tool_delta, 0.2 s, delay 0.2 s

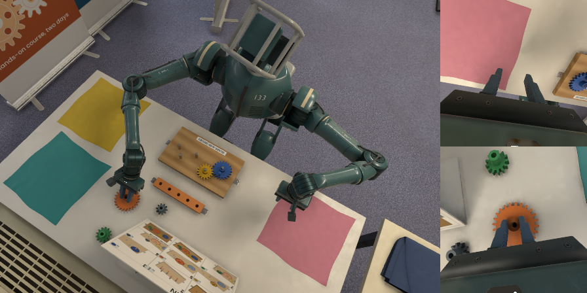R -315 1127 299, -27 84 -47, -86 1 51, 24. L 300 1011 258, -1 100 0, -86 0 51, 48. Base. Camera 1955, 5 90 43, 100 -6 0

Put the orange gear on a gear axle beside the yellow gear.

R512499478500500500477 B500500500
